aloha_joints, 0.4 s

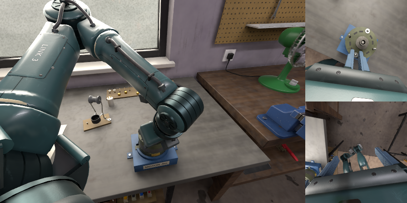R joints 109 65 -84 122 -71 105 -98, 351 -261 233, 1 0 -100, -37 -93 0, 110. L joints 117 34 -113 138 91 -92 -21, 320 183 131, 22 37 -91, 86 -50 0, 14. Torso joints 383. Base. Camera 101 48 474, 66 44 -61, 55 -83 0
[2.046, 0.598, -1.974, 2.407, 1.585, -1.613, -0.373, 0.12, 1.905, 1.137, -1.474, 2.135, -1.234, 1.825, -1.710, 1.00, 0.383, 0.000, 0.000, 0.000]

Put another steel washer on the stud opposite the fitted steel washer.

[2.044, 0.597, -1.976, 2.407, 1.582, -1.612, -0.372, 0.26, 1.905, 1.136, -1.474, 2.134, -1.234, 1.825, -1.710, 1.00, 0.383, 0.000, 0.000, 0.000]
